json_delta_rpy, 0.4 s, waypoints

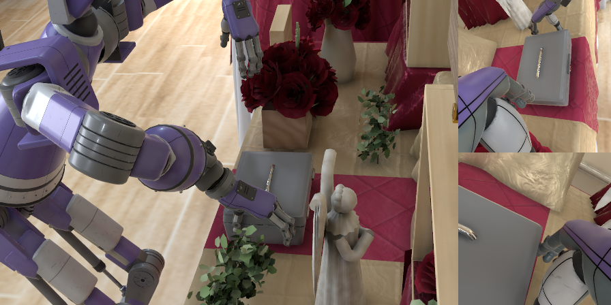R 480 -135 50, 6 15 -99, 100 -5 5, 94, tips 15 -7 124, 21 101 126, 4 101 125, -12 102 122. L 371 206 273, -18 22 -96, -58 76 29, 96, tips 15 12 123, 21 -105 124, 4 -106 125, -13 -106 122. Camera 708 -1252 928, -21 83 -52, 98 20 -7

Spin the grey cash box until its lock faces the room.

{"right": {"position": {"x": -0.3, "y": -3.5, "z": 2.8}, "rotation": {"roll": 0.1, "pitch": 0.0, "yaw": -0.2}, "grip": 0.96, "thumb": {"thumb_x": 5.8, "thumb_y": 0.8, "thumb_z": 0.6}, "index": {"index_x": 0.7, "index_y": -1.0, "index_z": 0.6}, "middle": {"middle_x": 0.0, "middle_y": -0.2, "middle_z": 0.0}, "ring": {"ring_x": 0.0, "ring_y": -0.2, "ring_z": 0.0}}, "left": {"position": {"x": -0.4, "y": 0.3, "z": 0.3}, "thumb": {"thumb_x": 0.0, "thumb_y": 0.1, "thumb_z": 0.0}, "index": {"index_x": 0.0, "index_y": -0.2, "index_z": 0.0}, "middle": {"middle_x": 0.0, "middle_y": -0.2, "middle_z": 0.0}}}
